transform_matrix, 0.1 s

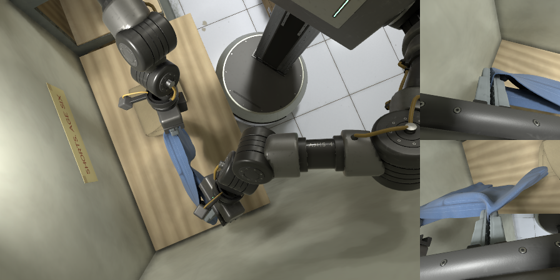R 577 -109 440, 33 30 -90, -51 -74 -44, 4. L 712 82 434, 63 2 -78, -39 -86 -34, 3. Base. Camera 597 12 1226, -6 -4 -100, -54 84 0
right matrix: 0.792 -0.514 0.328 0.577 -0.604 -0.739 0.300 -0.109 0.088 -0.435 -0.896 0.440; gripper: 0.004
left matrix: 0.675 -0.392 0.625 0.712 -0.516 -0.856 0.020 0.082 0.528 -0.336 -0.780 0.434; gripper: 0.003
base: 0.000 0.000 0.000

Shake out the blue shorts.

right matrix: 0.791 -0.517 0.327 0.576 -0.605 -0.740 0.293 -0.110 0.090 -0.430 -0.898 0.440; gripper: 0.005
left matrix: 0.674 -0.388 0.628 0.712 -0.514 -0.857 0.022 0.084 0.530 -0.338 -0.778 0.434; gripper: 0.006
